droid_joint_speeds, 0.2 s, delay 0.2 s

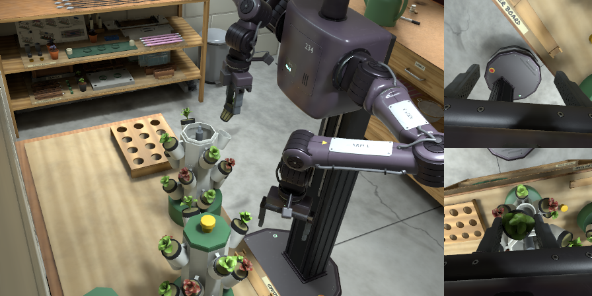R joints 132 19 -102 124 -68 32 -158, 333 -13 388, 2 1 -100, 9 100 1, 44. L joints 98 79 -115 130 -75 -10 3, 324 305 188, 0 0 -100, 69 -72 0, 110. Torso joints 844. Base. Camera 926 983 1138, -39 -68 -62, -89 44 8

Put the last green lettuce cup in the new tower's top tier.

[-0.03, -0.04, -0.02, -0.02, 0.01, -0.04, 0.01, 0.64, 0.00, 0.02, 0.00, 0.01, 0.00, -0.01, 0.00, 0.00, 0.001, 0.000, 0.000, 0.00]
